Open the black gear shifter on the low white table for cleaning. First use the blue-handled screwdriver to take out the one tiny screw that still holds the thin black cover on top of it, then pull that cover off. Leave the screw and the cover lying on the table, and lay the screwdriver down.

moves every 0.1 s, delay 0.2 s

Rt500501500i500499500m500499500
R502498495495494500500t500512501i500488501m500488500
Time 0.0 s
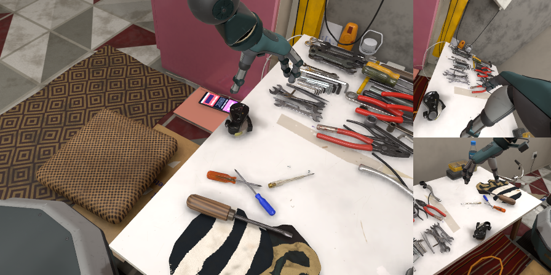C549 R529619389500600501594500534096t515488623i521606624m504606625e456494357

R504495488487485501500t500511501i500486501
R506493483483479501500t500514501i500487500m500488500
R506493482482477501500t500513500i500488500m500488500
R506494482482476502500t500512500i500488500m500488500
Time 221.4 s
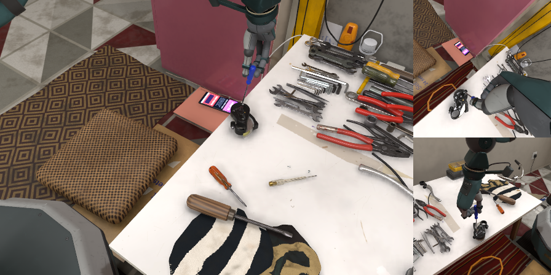C549 R527635414479588458553546571000t528542623i518560607m504548621e452548370

R503502494500531506500
R501501498500512502500
hold
R500500500
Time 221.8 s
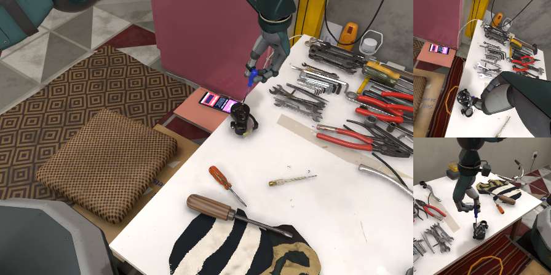C549 R528635411451585479577553535000t528542623i518560607m504548621e456555368

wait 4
R500500499
hold
hold
hold
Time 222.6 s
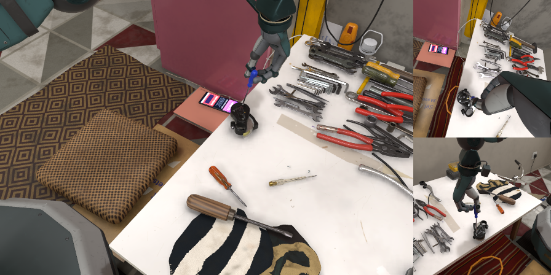C549 R528636411451585479577553535000t528542623i518560607m504548621e456555368

R499500500
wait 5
R500500501
hold
hold
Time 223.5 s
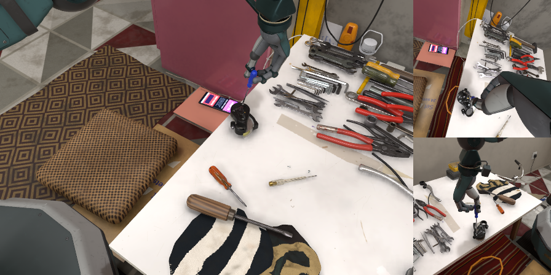C549 R528636411451585479577553535000t528542623i518560607m504548621e456555368

hold
R500500499
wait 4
R500501500
R500502500
R500503500
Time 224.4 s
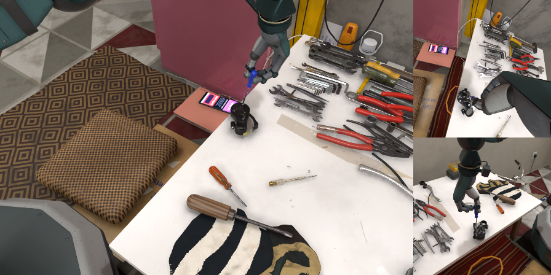C549 R528636411451585479577553535000t528542623i518560607m504548621e456555368

R500503500
hold
hold
hold
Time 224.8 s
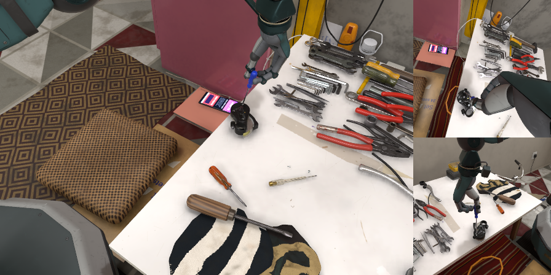C549 R528636411451585479577553535000t528541624i518560607m504548620e456555368

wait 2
R499501500
R499499500
R500499500
R501499500
hold
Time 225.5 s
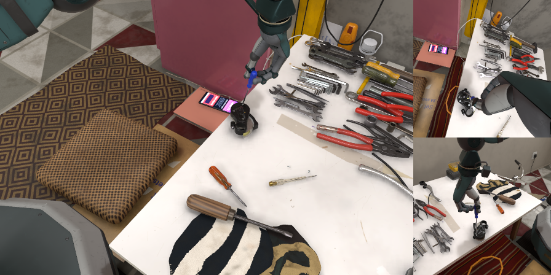C549 R528636411451585479577553535000t528541624i518560607m504548620e456555368

R500500500
R500501500
R500501500
R500502500
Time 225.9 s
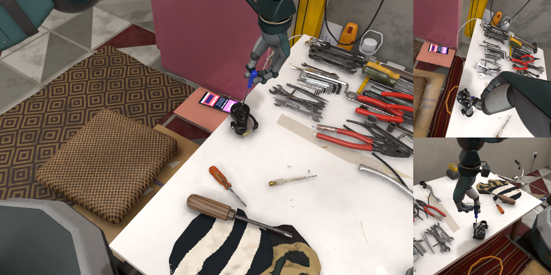C549 R528636411451585479577553535000t528542623i518560607m504548621e456555368

R500502500
hold
hold
R499502500
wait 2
R499502502500492499500
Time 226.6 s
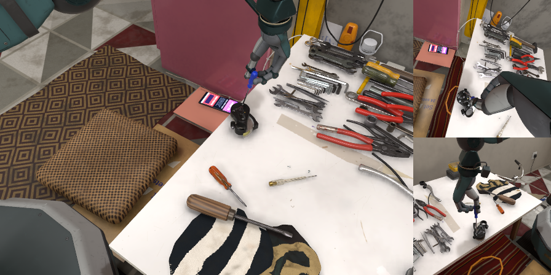C549 R528636411451585479577553535000t528541624i518560607m504548620e457555368

R498501503500483497500
R498501504500479495500
R498501504500479495500
R497501504500479495500
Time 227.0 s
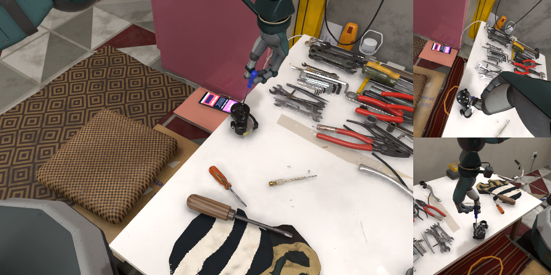C549 R528636411454585475575552541000t528541624i518560607m504548620e456554369

R497501505499479495500
R497501505499479495500
R496501505498478496500
R496500504498478496500
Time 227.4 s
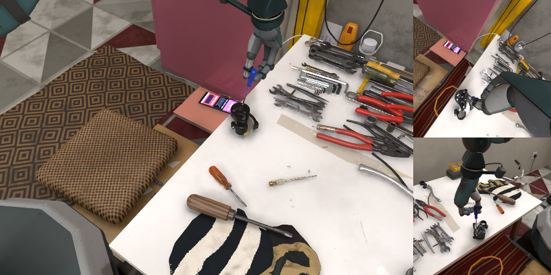C549 R528636413472588462561547564000t528541624i518560607m504548620e454550370

R496500505498479495500
R496500504498479495500
R496501505498479496500
R496501505497479496500
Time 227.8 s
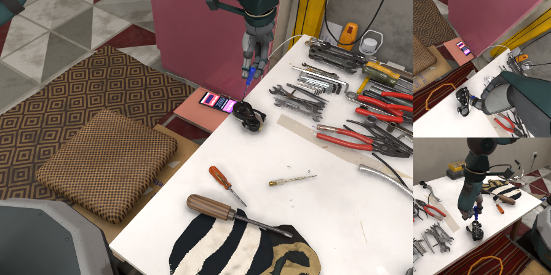C549 R527636414491588454542545579000t528541624i518560607m504548621e452547371

R496501505497479497500
R495501504497479497500
R495501504496479497500
R495502504496479497500
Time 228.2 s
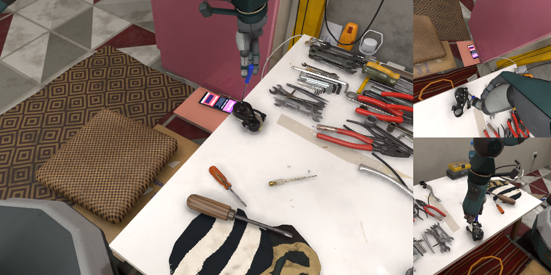C549 R526636416511586451519547586000t528542623i518560607m504548620e449544372

R496502504496480497500
R495502504496480497500
R495502504496479498500
R496502504495479498500
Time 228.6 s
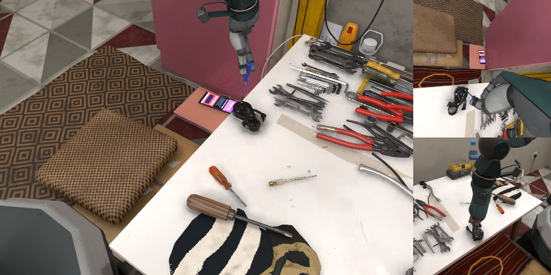C549 R525635418529583453495551586000t528542623i518560607m504548620e447542373

R496503503495480499500
R496503503495480499500
R495503503495480499500
R496503502495479499500
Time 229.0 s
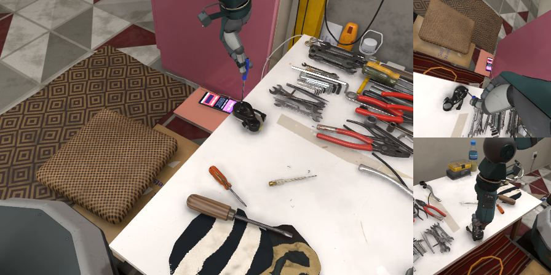C549 R524635420545579459472557577000t528542623i518560607m504548620e446540374

R496503502495480499500
R496503502495480500500
R497503501495480500500
R497503501495480501500
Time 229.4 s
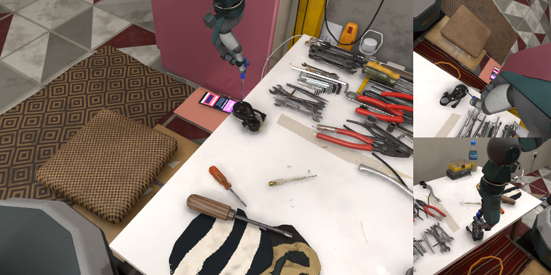C549 R523636422558576469452562562000t528542623i518559607m504547620e445539375

R497503501495480501500
R497503501495480502500
R498503500495480502500
R498503500495480502500
